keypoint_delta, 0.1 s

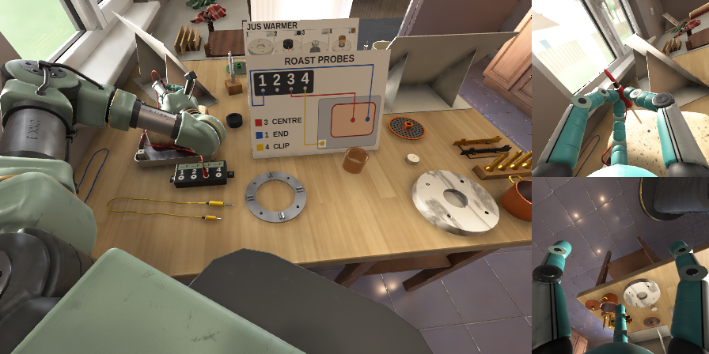R 521 294 21, 0 100 0, -64 0 77, 142, tips 0 -82 147, 71 41 147, -71 41 147. L -287 354 602, -62 -4 79, 79 0 62, 8, tips 0 15 147, 7 -7 145, -8 -7 144. Base. Head 25 51. Camera 1416, 0 78 63, 100 0 0

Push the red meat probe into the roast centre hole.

R500500500 L501501500495500495507500504t500495498i499503499m501503499 B500500500
